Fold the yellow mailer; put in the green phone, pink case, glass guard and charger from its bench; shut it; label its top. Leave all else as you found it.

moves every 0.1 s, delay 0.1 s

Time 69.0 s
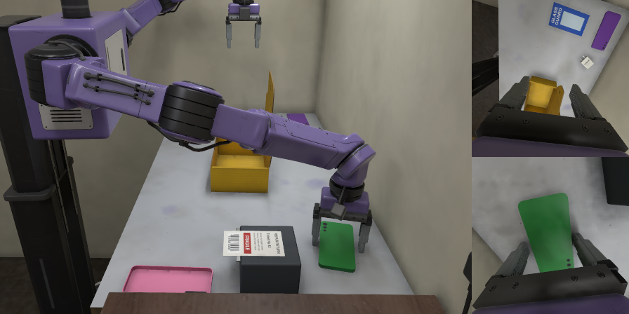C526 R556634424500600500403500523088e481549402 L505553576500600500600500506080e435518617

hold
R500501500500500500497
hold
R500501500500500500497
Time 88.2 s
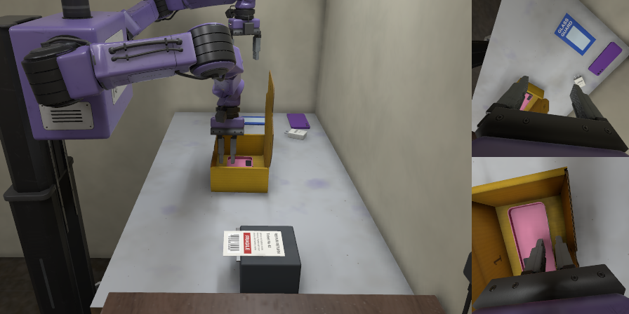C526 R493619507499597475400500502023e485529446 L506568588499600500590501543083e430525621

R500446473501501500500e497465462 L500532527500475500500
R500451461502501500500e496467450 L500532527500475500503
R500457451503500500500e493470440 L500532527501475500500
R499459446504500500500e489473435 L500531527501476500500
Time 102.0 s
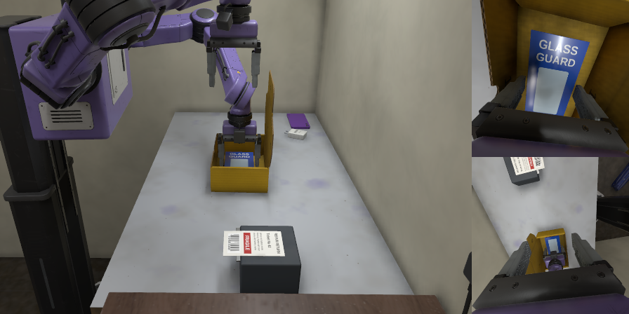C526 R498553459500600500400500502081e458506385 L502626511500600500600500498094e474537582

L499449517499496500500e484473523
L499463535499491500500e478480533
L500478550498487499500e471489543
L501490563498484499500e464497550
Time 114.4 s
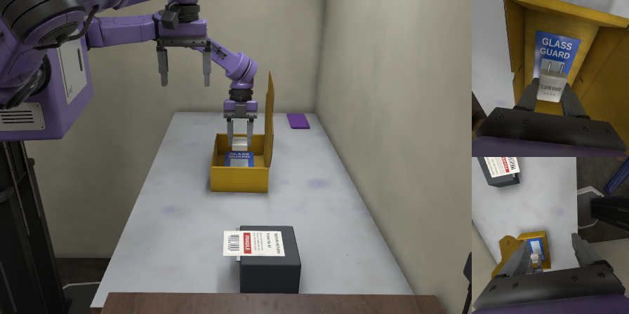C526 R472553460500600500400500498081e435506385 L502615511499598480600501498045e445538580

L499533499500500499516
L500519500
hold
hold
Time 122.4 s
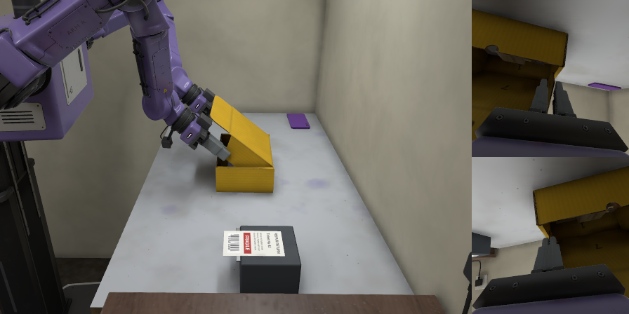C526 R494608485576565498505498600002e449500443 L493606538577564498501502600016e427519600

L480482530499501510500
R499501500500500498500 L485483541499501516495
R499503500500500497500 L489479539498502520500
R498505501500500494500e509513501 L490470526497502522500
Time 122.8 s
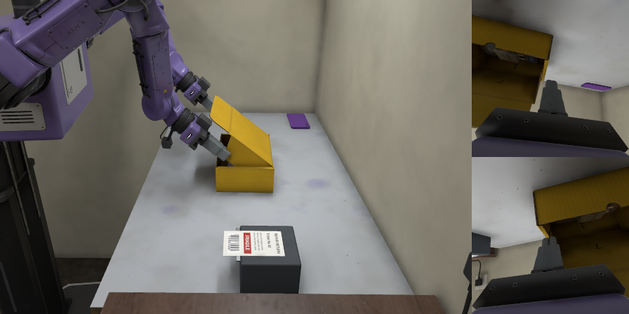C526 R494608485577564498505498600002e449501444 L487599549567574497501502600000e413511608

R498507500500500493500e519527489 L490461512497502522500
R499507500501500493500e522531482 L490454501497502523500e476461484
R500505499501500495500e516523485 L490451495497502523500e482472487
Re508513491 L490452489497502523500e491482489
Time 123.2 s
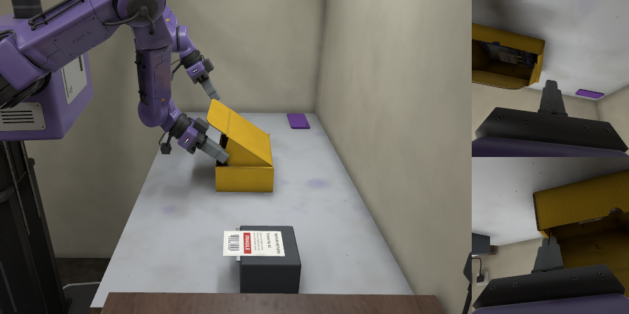C526 R493610485581559497505498600002e453506441 L484589552550587495502505600000e405500606

R500500500 L489456484497503522500e501486488
L491466474497503521500e513487482
L495479461497503519500e525487473
L499492448498502516500e536488464
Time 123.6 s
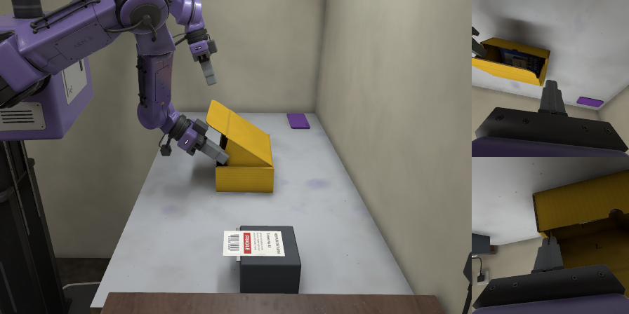C526 R493610485581558497505497600002e455509439 L481575546526596492503508600000e405494600

L502502439498502514500e542492458
L503507435498501513500e544496454
L503510433498501513500e544501452
L500515443498501510500e537505460
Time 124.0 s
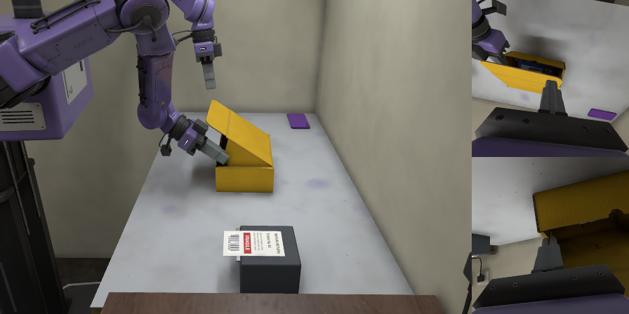C526 R493610485581558497505497600002e455509439 L481576529512599490503509600000e415492589

L496523463499501506500e526507474
L494524482
L495517494
hold
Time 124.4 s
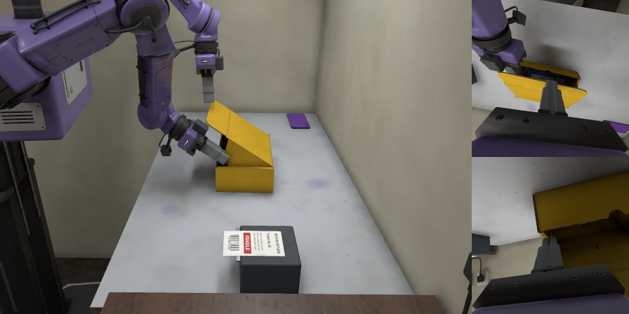C526 R494610485581558497505497600002e455509439 L480582517505599490503510599000e424493579

hold
hold
hold
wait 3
L500500501
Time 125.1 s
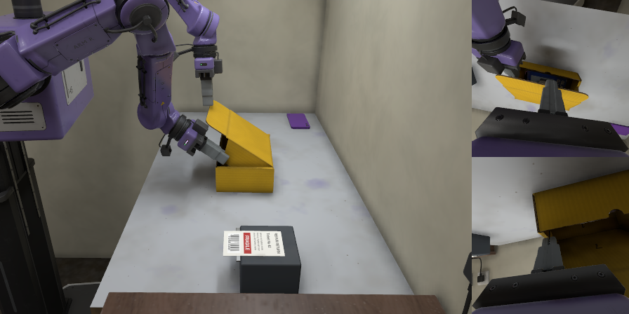C526 R494610485581558497505497600002e455509439 L480583517505599489504510599000e425494579

hold
hold
L508497501
R499499500500500499514 L514496501
R497497500 L512498501
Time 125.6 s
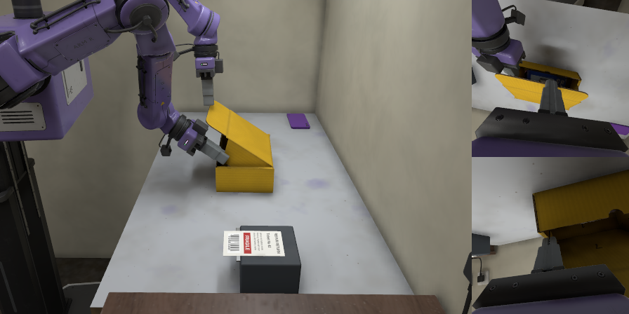C526 R493610485581558497505497600002e455509439 L481583517505599489503510599000e425494579

R492493500e499498497 L506502500
R483487500e501499488 L501504500
R477482498500499501495e503500476
R482482488497495505500e501496460
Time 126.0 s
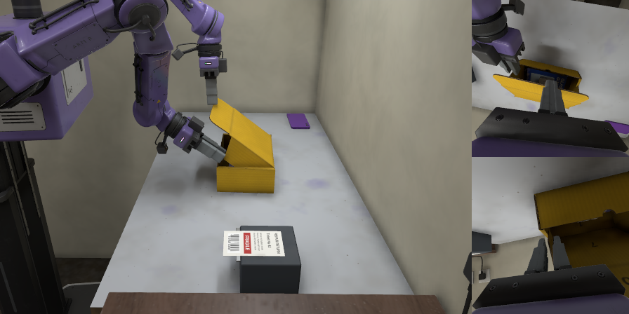C526 R490608485582557497505497600016e455509438 L483583517505599489504510599000e426495578

R491485477493490509494e495490446
R500487469491486512500e487484437
R503489465490484514495
R504489465490483515500
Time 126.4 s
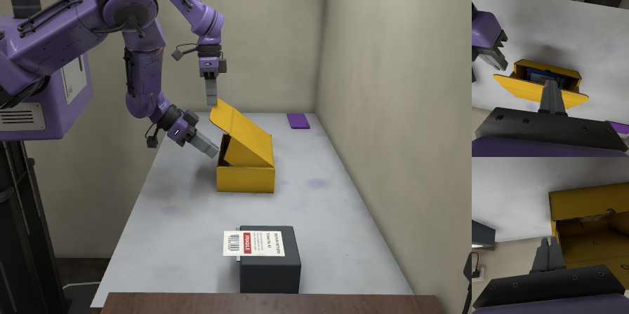C526 R487603478576565501495504600000e453506423 L483583517505599489504510599000e426495578

R504490468491484515500e473487442
R503493478493488511500e483505448
Re496526454
Re504541459
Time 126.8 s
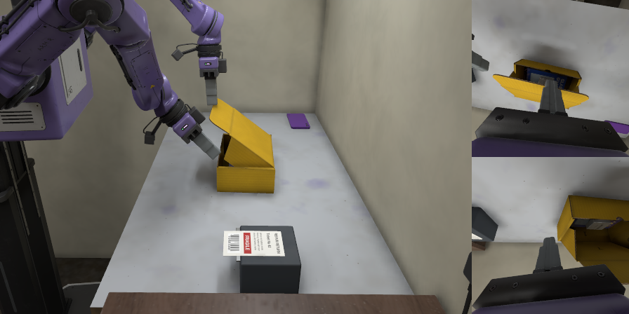C526 R487600469565576507478511597000e445502404 L483583517505599490503510599000e426495578

Re506548463
R502500499500500500500e504550466
Re502551470
Re500551474
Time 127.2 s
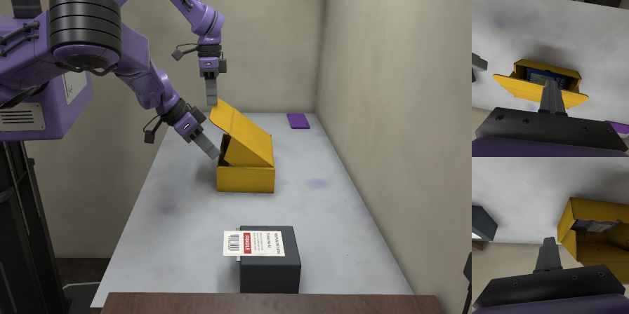C526 R488600469563577507476511596000e447516392 L483583517505599490503510599000e426495578

R501500499e499550480
Re497549482
Re496548487
Re494545488 Le500500500
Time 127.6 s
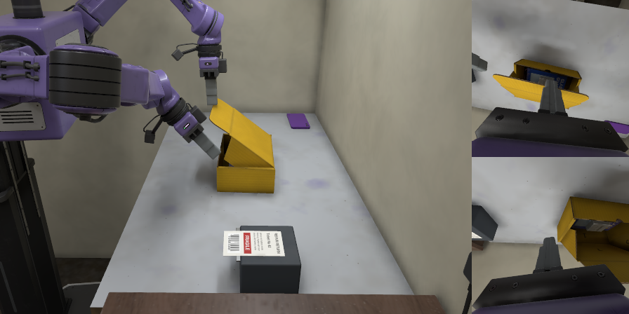C526 R488600469564577507476511596000e446532385 L483583517505599490503510599000e426494578

Re493544490
Re492542492
Re491542494
Re490542496
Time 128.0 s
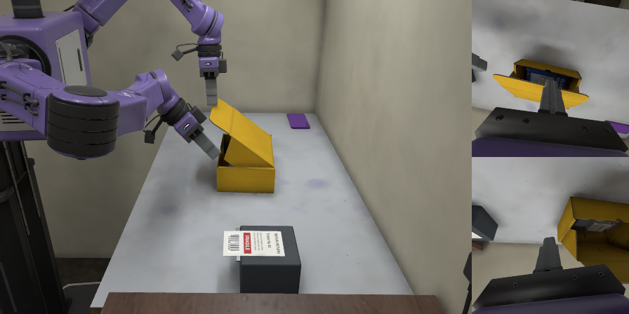C526 R488600468564577507476511596000e444546382 L483583517505599490503510599000e426494578

Re490541500
Re489541502
Re487542503
Re486543505
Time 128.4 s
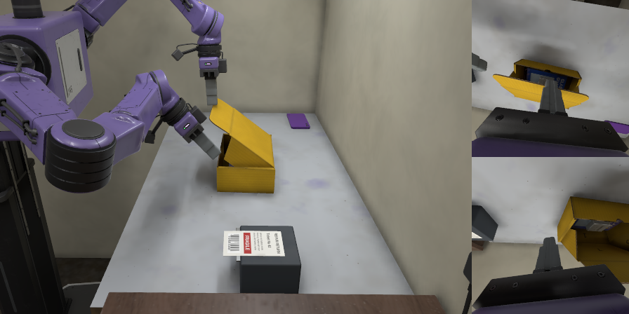C526 R488600468564577507476511596000e441559381 L483583517505599490503510599000e426494578

R504500497499497501500e486532502 L498507500
R511498493496492505500e492511497 L491519500
R520496492494486508500 L484531500
R529494495493482510500 L480541500
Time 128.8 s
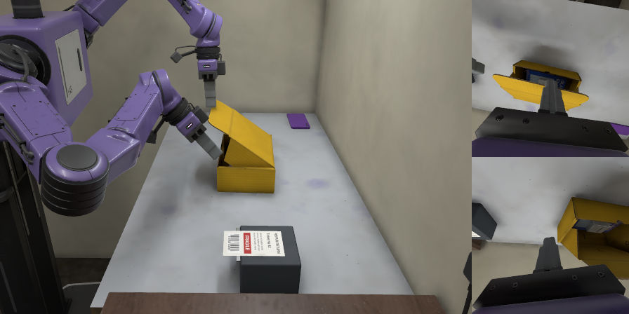C526 R489599467561579508471513595000e437569382 L481586517505599490503510599000e426495578

R534494498493480511500 L480545500e509509499
R536494501493479511500 L481546500
R536494502493479511500e515494514 L482547500
R536494502493479511500e517496518 L483547500
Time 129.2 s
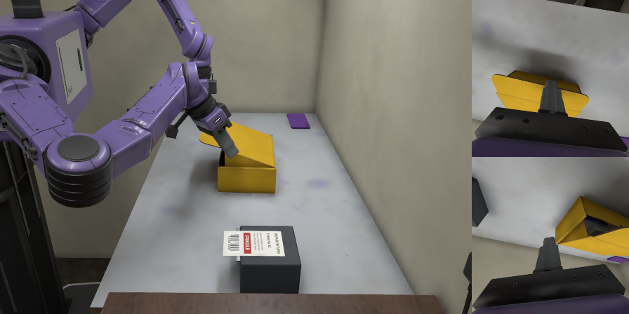C526 R500598466548586513450515585000e440566382 L475600518505599490503510599000e429497577

R536494501493479511500e519496522 L486541500
R536495501493479511500e521495526 L491526500
R536495503493479510500 L495513500
R535496507494478509500
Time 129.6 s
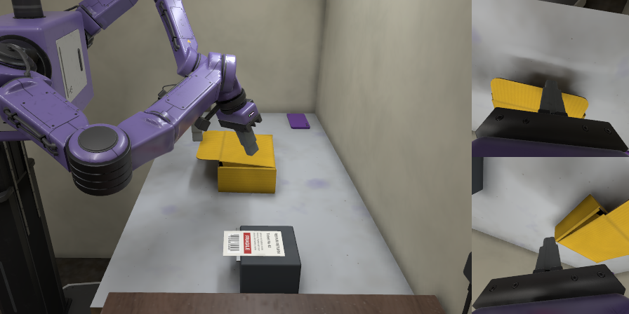C526 R511596466533593516430513570000e446564389 L471611518505599490504510599000e433500574

R532500513495478506500
R530504522496478503500e519500539
R527510533497478500500e517504543
R524516545499478497500e514508546
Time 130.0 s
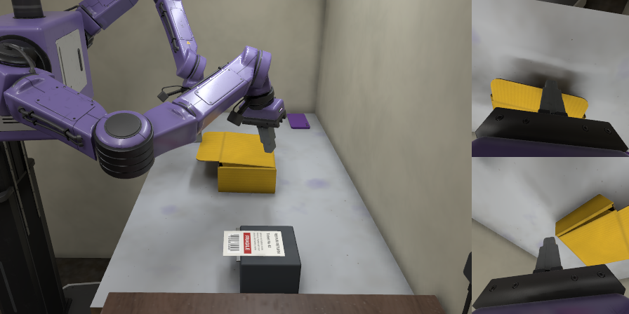C526 R522596470522596518414511551000e453562399 L471612518505599490504510599000e433500574

R521521555501477494500e511510548
R519524561502477492500e508511550
R518525564503477491500e506510552
R518526566504477491500e504507555
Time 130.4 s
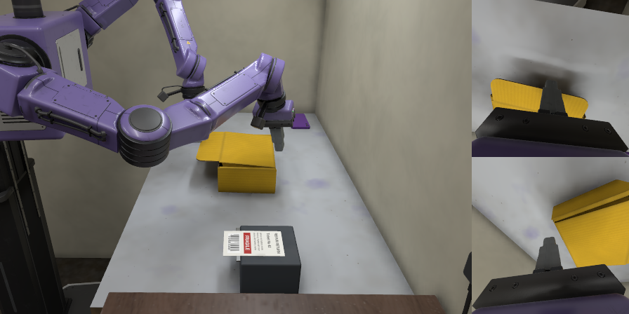C526 R530604490522594525404516525000e458565419 L471612518505599490504510599000e433500574

R516526565504479491500e502504556
R511526563503482493500e498500556
R505526560502488494500e496498555
R498526557501493496500e493497553
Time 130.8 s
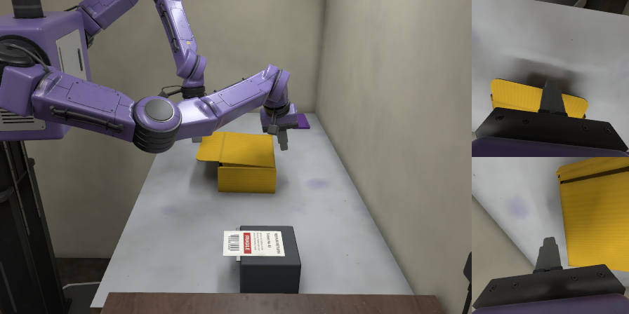C526 R535612509522592532403522505000e459566437 L471612518505599489504510599000e433500574

R493522548e492497543
R489516531e494503523
R488509516
R488505505
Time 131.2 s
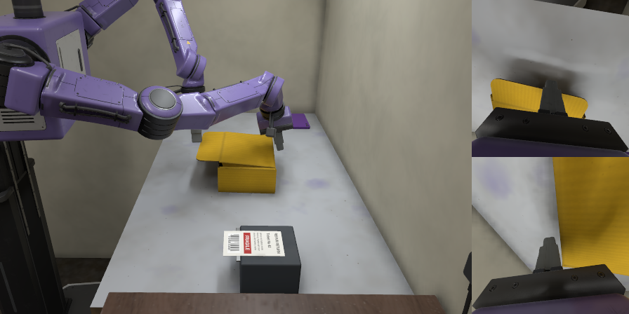C526 R533617521523591533403524503000e457565447 L471612518505599489504510599000e433500574

R490503501
R491502500
R493504500
R495508500
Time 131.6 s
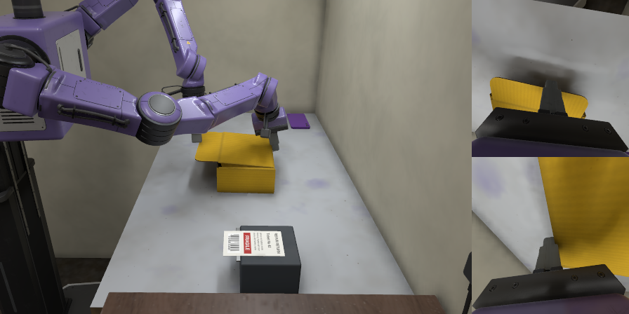C526 R530618522524591534403524503000e457567445 L471612518505599489503510599000e433500574

R497510500 L500505500
R497511500 L500515500
L499525500
L500530500
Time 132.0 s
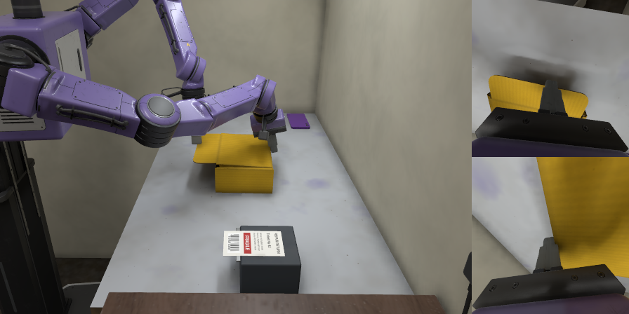C526 R529619522524591534403524503000e457568444 L471614518505599490503510599000e434501574

L500531500
L499530500
L498526500e511516495
L500517500e508512499
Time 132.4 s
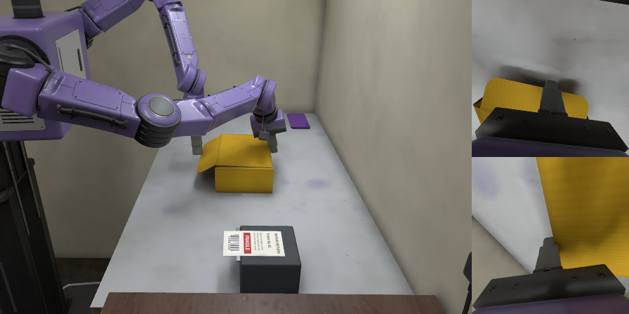C526 R529620522524591534403524503000e457568444 L471623518506599490504510599000e437505570

L503507501500500502500e504508503
L509496501e501505507
L514486500500500502500e499503510
L521478500500500502500e497502512
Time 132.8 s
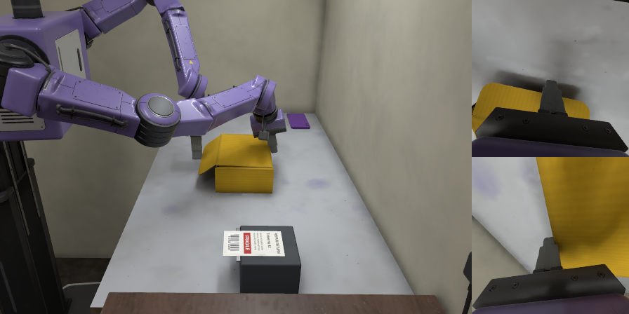C526 R529620522524591533403524503000e457568444 L471625518503599490504510599000e439508570

L525474500500500503500e497501510
L527473500
L527475500499500502500
R499504501500500499500 L526480500
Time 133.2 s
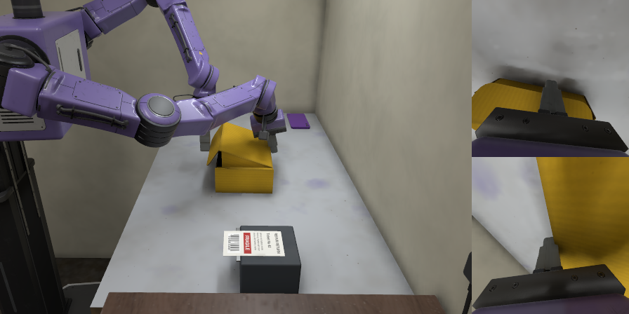C526 R529620522524591533403524503000e457568444 L478618517500600490503510599000e439509573

R499504501500500497500 L524486500
R500504501500500496500 L523492500497500500500
R500504501501500494500 L520496500495499500500
R501504501501500490500 L514499500494499500500
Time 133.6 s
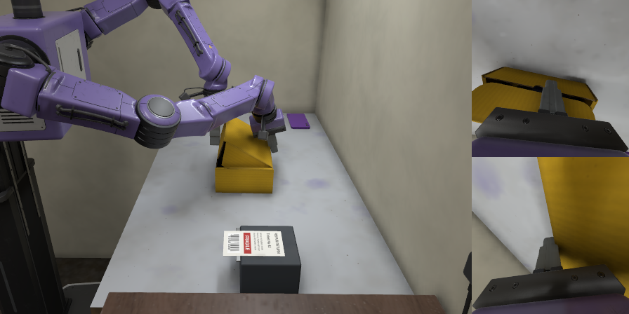C526 R529619522527591533404527503000e457568443 L485614517499599488503512599000e439510574

R501503501500500487500e497512483 L509500501495499500500
R502503500500500484500 L505500501496500499500
R502503500500500484500 L503500501498500499500
R501504500501500484500
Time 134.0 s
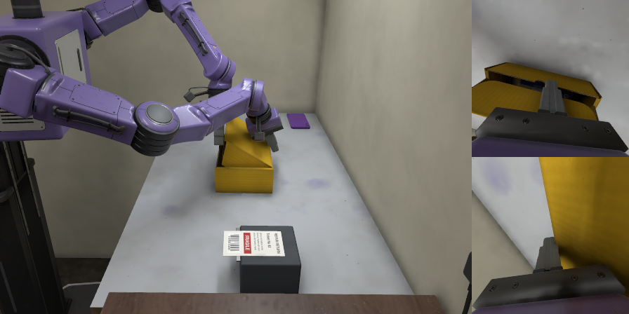C526 R530619522539586532409541502000e457571439 L487614517499599483503517599000e440513576

R500504501501500487500
R500505501
hold
hold
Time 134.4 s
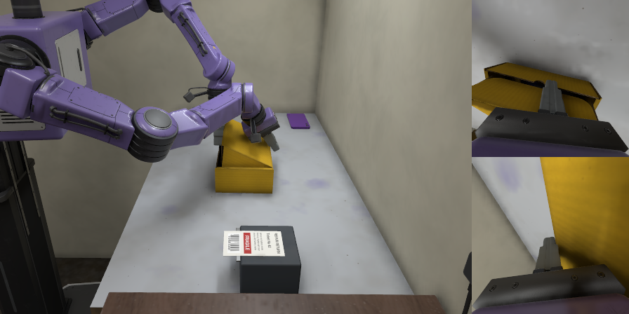C526 R531618522550581532414552502000e456572435 L487614517499599483503517598000e439513577

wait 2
L494497500501500500500
R499503500 L487492500502500500500e494490503
R502484495e501499491 L487475500
R507464486e504492484 L494458500503500500500
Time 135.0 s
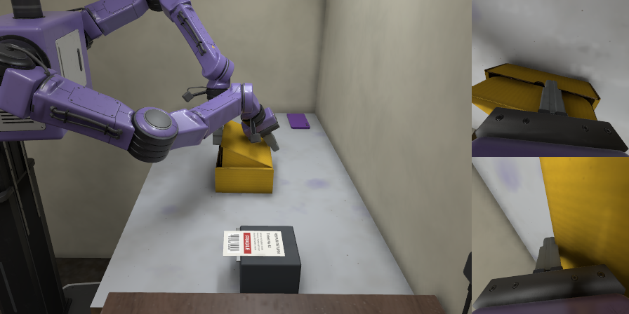C526 R530618522550581532415552502000e456573435 L485614517499599484503516599000e439511577

R514458470501499496500e505490471 L508452499
R519465455501497494510e503492460 L522458499503500500500
R523480442501495491506e497499449 L539475498503500500500
R525490435500493489497e492502443 L550493499504500500500
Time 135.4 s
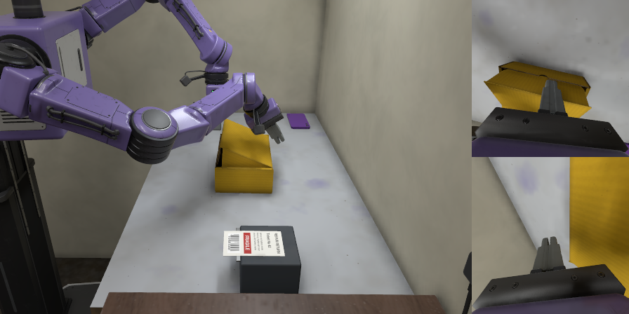C526 R534607512553578533417556501010e457570423 L488599517500599487503513599000e436506576

R522495430500490487500e485503436 L538511499
R516496428500487485500e479502433 L517523499
R506495430501485483500e473501431 L500528500
R497493433501483482505e467498432 L492527500
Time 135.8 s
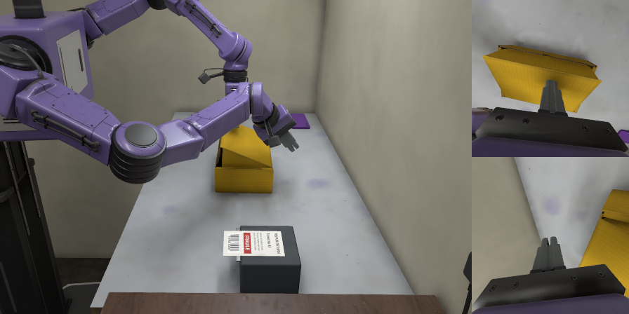C526 R540605493558572539424565494004e453571408 L499601517499599490503510599000e440511571

R489492439501483481500e463495435 L492528501
R483491445501483481500e460491439 L494526501
R476490451502483480500e458488444 L496523501
R470488456503484479504 L497519501
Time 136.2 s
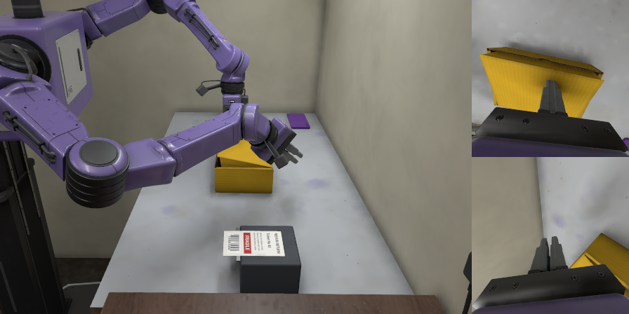C526 R537603471564557552444580481009e438569383 L496610517500599490503510599000e442514571

R465486461505486478500 L498515500
R461484465507488478503 L499512500
R459482467509491478500
R458480467511496478503e460461466 L500502501
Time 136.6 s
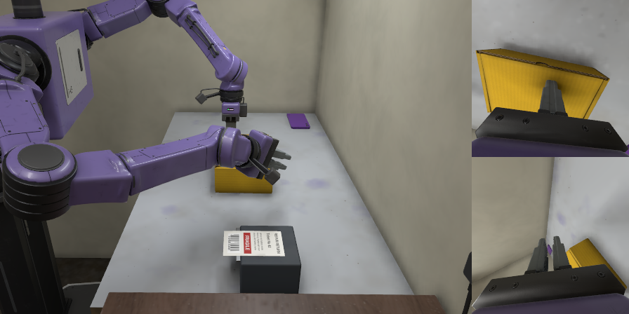C526 R527599460566541563465591477016e427564372 L496615517500599490503510599000e443516570

R460480465512502479500e460463473 L502485502
R463481463513508480500e461471479 L505469506
R468486461513514484500 L515461514499500500500
R473492458511519488505 L524461522498500500500
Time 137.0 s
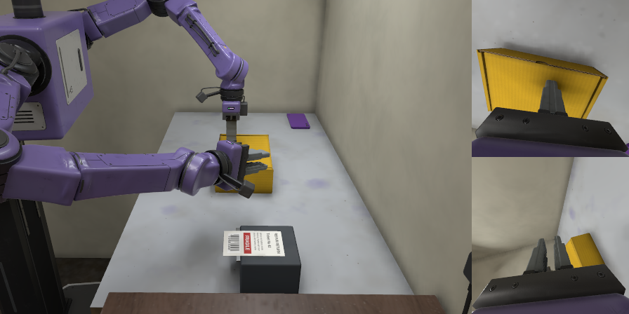C526 R514592449572517567488598488019e414553362 L497612517500599490503510599000e442514571

R479499455509523492500 L532465529497500500500
R483506453507525496500 L534470531497500500500
R484513452504526500500 L526479524
R484518453502526504504
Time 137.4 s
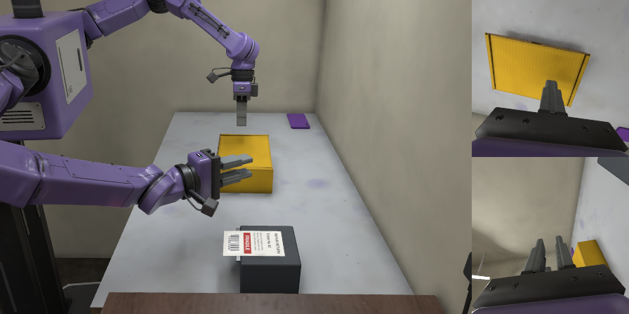C526 R506591435586502550498600500024e405547359 L505600525500599487503513599000e441513575

R482523453501526506500
R481527454500526508500 L502498501500500500500
R479530455498525510500
R477531458497524512503
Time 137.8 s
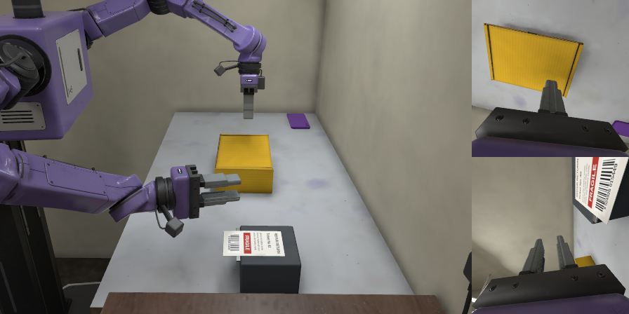C526 R500597420597506524494600503028e400543358 L509597528500599486503514599000e441514575

R474532459496523514500
R472532462496521514500
R478524473497515510500 L499500500
R487514485498509506500
